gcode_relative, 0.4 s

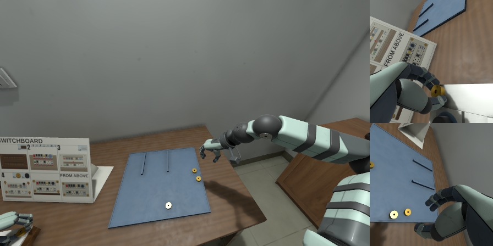R 446 -214 970, -1 0 -100, 70 71 0, 35, tips 13 15 104, 20 63 105, 5 63 105, -9 34 56. L 409 506 845, 0 0 -100, -64 77 0, 21, tips 14 -23 104, 21 -56 105, 6 -58 106, -9 -34 52. Base. Camera 138 -22 1410, 78 -21 -59, -26 -97 0

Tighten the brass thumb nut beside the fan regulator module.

T1 G91 G1 X0.0 Y0.0 Z0.0 A0.0 B0.0 C0.0 S35.5
T2 G91 G1 X0.0 Y0.0 Z0.0 A0.0 B0.0 C0.0 S30.6
T2 M100 (thumb) -0.3 4.0 0.1
T2 M100 (index) -0.5 -4.8 0.1
T2 M100 (middle) 0.0 -2.1 -0.5
T2 M100 (ring) 0.0 0.0 2.5
